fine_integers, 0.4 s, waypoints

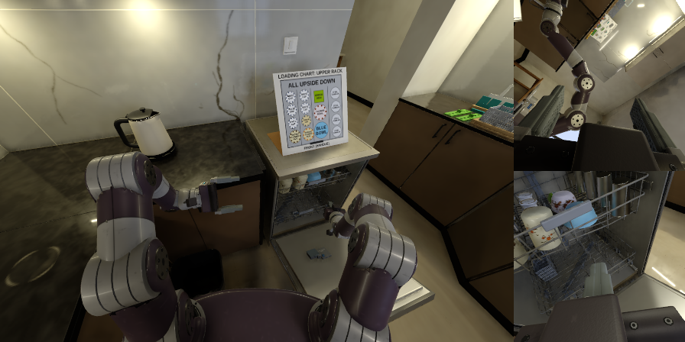R 576 -395 649, 89 -16 -43, -17 -99 1, 0. L 405 67 953, 12 -99 3, 53 9 84, 94. Base. Head 0 43. Camera 25 0 1416, 73 0 -68, 0 -100 0
57630,-39480,64942,25690,-2127,16184,0,40539,6660,95339,14640,5252,-3517,9400,0,0,0,7,7509

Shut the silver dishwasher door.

43424,-44172,64462,25773,-1952,15762,0,40529,6625,95345,14641,5265,-3507,9400,-2,-4,-3,14,7507
